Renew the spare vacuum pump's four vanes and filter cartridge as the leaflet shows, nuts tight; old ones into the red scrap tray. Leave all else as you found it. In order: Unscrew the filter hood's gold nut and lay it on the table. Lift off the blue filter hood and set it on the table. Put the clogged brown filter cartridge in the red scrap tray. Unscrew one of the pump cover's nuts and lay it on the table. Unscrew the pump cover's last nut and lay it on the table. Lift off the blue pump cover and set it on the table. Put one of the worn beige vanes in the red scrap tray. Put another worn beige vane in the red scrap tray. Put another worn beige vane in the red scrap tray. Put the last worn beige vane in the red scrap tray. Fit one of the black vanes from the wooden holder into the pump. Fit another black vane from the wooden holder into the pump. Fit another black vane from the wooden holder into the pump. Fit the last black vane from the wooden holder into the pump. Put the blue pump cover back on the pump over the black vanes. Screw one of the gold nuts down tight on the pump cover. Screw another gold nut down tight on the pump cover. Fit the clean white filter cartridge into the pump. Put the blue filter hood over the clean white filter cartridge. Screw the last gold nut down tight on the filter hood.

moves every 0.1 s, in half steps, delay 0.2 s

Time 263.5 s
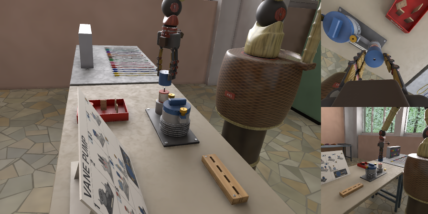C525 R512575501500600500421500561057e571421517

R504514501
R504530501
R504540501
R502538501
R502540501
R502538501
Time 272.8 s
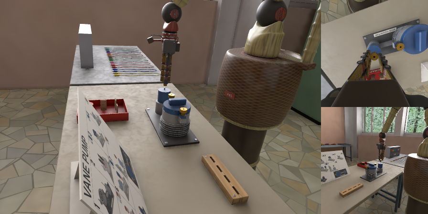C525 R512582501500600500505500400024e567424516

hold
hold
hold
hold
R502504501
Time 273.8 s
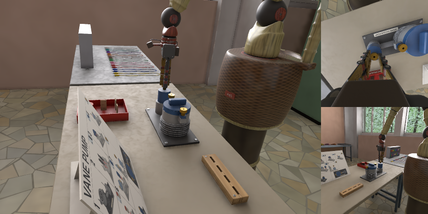C525 R512586501500600500506500400024e565427516

R502502501500550500500
R502502501500600500500
R502502501498622499500
R502502501498624499500
R502502501500624500500
R502502501500624500500
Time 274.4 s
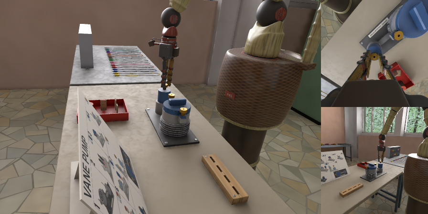C525 R512586501500600500451500413024e565427516

R503502499497624501500
R503502499497624501500
R503502499498624499500
R503502499498624499500
R503502499498624499500
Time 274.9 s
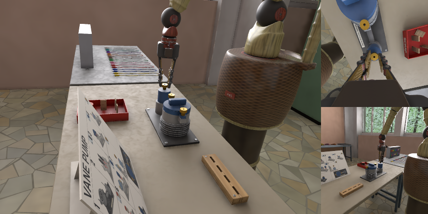C525 R512586501500600500400500507024e565427516

R503502499498624499500
R503502499497624501500
R501502498497624501500
R501502498498624499500
R501502498498624499500
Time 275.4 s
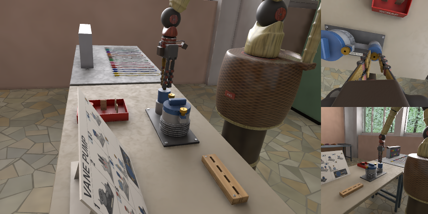C525 R512586501500600500463500593024e565427516

R501502498497624501500
R501502498497624501500
R501502498497624501500
R501500498499624502500
R501500498499624502500
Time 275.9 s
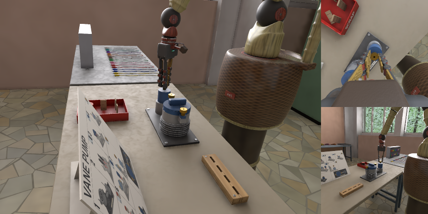C525 R512586501501600500568499573024e564427516

R500500500499624502500
R500500500499624502500
R500500500499624502500
R500500500499624502500
R500500500499614502510
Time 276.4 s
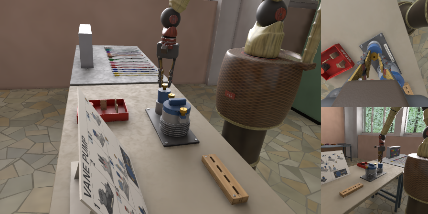C525 R512586501501600500596499470024e564427516

R500500500499574502500
R500500500499530502500
hold
hold
hold
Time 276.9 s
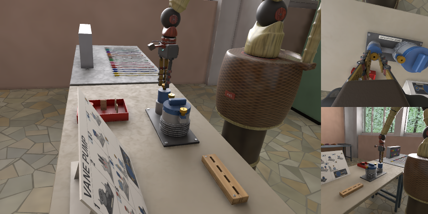C525 R512586501501600500547500412024e564427516

hold
hold
hold
hold
hold
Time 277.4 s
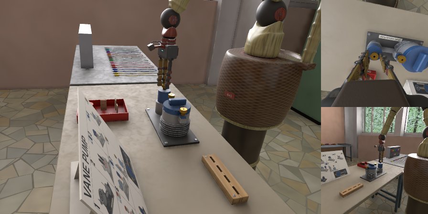C525 R512587500500600500547500412034e564427516

R504498501500452500500
R502498501500402500500
R502498501502380501500
R502496501502378501500
R504496501500376500500
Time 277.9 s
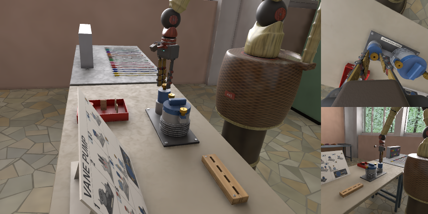C525 R512587501500600500574500433034e564427516

R502496501500376500500
R502498501500378500500
R502498501500378500500
R502498501500378500500
R502496501502378501500
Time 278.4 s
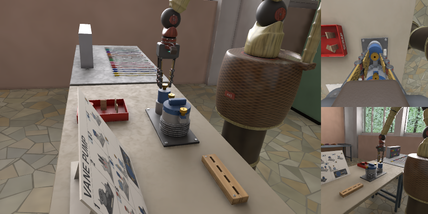C525 R512587501500600500592500538034e564427516

R502496501502378501500
R502498501500378500500
R502498501500378500500
R502496501500378500500
R502496501500378500500
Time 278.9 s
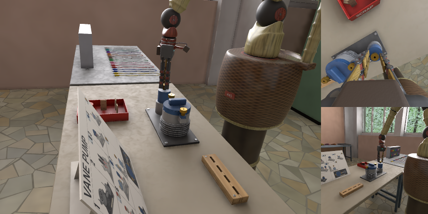C525 R512587501500600500505500600034e564427516

R502498501501378503500
R502498501501376503500
R504496501502376501500
R502496501500378500500
R502498501500388500466
